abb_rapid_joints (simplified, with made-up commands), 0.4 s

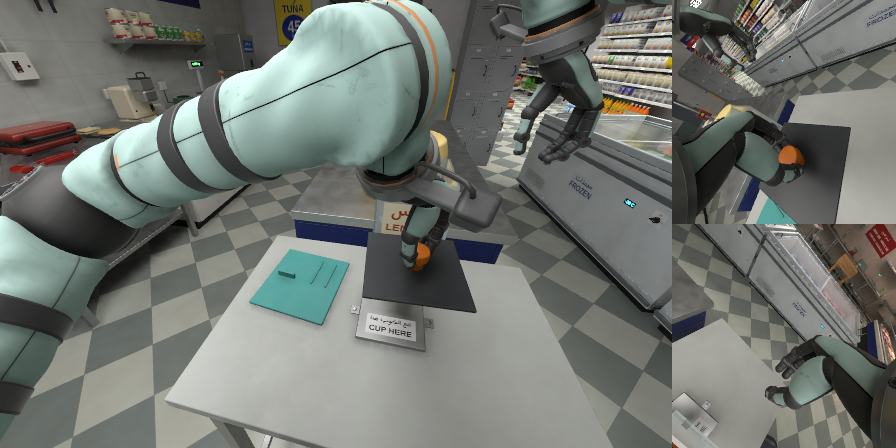R joints 146 51 -119 62 -125 149 -120, 549 -250 413, 3 19 -98, -13 -97 -19, 22, tips 13 22 104, 17 56 105, 3 56 105. L joints 111 34 -51 105 114 -108 89, 422 -79 335, 0 0 -100, -75 67 0, 22, tips 13 -20 104, 17 -55 106, 3 -56 104. Torso joints 191. Base. Head 3 23. Camera 190 4 529, 83 5 -56, 5 -100 -1
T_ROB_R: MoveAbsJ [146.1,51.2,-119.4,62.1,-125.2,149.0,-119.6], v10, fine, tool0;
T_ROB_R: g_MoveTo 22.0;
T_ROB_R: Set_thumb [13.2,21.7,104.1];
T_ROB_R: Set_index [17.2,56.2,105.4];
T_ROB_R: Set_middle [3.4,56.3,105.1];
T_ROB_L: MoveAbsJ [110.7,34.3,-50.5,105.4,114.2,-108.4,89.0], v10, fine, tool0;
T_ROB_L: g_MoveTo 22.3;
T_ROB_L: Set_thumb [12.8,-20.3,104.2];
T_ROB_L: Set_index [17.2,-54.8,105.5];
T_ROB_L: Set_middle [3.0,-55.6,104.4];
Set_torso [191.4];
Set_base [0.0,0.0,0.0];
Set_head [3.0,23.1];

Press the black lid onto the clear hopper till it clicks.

T_ROB_R: MoveAbsJ [145.2,51.2,-118.7,62.4,-125.2,148.4,-118.8], v10, fine, tool0;
T_ROB_R: g_MoveTo 22.6;
T_ROB_R: Set_thumb [13.2,21.5,104.1];
T_ROB_R: Set_index [17.2,56.1,105.4];
T_ROB_R: Set_middle [3.9,56.0,105.0];
T_ROB_L: MoveAbsJ [118.5,30.4,-46.3,83.6,120.0,-113.0,76.4], v300, fine, tool0;
T_ROB_L: g_MoveTo 7.8;
T_ROB_L: Set_thumb [14.3,-38.3,99.2];
T_ROB_L: Set_index [17.1,-42.2,101.8];
T_ROB_L: Set_middle [3.3,-50.9,102.6];
Set_torso [194.9];
Set_head [2.8,23.2];
